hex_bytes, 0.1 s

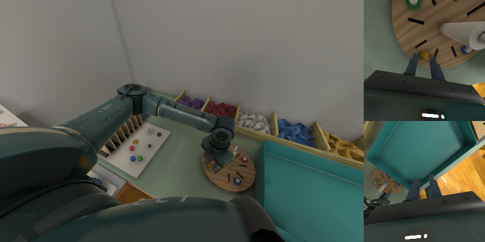R 466 228 59, -1 100 -1, 56 0 -83, 24. L 122 467 245, 0 100 0, 55 0 -84, 31. Base. Head 26 43. Camera 1329, 0 68 73, 100 0 0

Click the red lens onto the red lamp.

800800800800800800C787EA7DD7507FD7FF81EB81800800800800800
